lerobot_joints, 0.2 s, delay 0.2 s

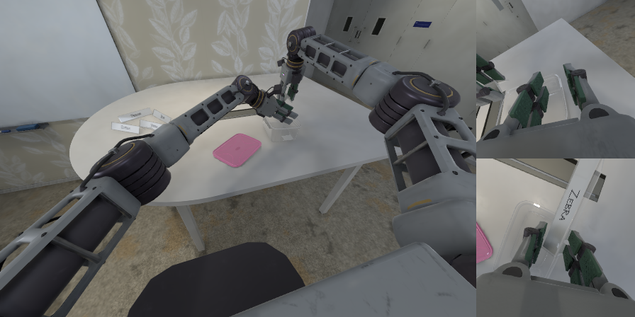R joints 104 42 -93 53 -95 87 9, 773 -455 167, 27 -10 -96, 0 -99 11, 42. L joints 85 -19 -72 36 -63 53 -63, 624 -388 156, -5 -88 -48, -98 13 -13, 40. Torso joints 294. Camera 108 -27 465, 70 -20 -68, -28 -96 0
{"right_j1.pos": 103.6, "right_j2.pos": 42.5, "right_j3.pos": -92.6, "right_j4.pos": 53.2, "right_j5.pos": -95.0, "right_j6.pos": 86.7, "right_j7.pos": 9.2, "right_grip.pos": 38, "left_j1.pos": 85.0, "left_j2.pos": -18.7, "left_j3.pos": -72.1, "left_j4.pos": 35.9, "left_j5.pos": -63.0, "left_j6.pos": 52.9, "left_j7.pos": -62.7, "left_grip.pos": 36, "t1.pos": 294.0}

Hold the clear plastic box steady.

{"right_j1.pos": 104.2, "right_j2.pos": 50.0, "right_j3.pos": -92.1, "right_j4.pos": 62.0, "right_j5.pos": -94.9, "right_j6.pos": 87.3, "right_j7.pos": 10.1, "right_grip.pos": 30, "left_j1.pos": 82.0, "left_j2.pos": -19.5, "left_j3.pos": -72.6, "left_j4.pos": 34.1, "left_j5.pos": -63.3, "left_j6.pos": 51.6, "left_j7.pos": -65.5, "left_grip.pos": 23, "t1.pos": 294.0}
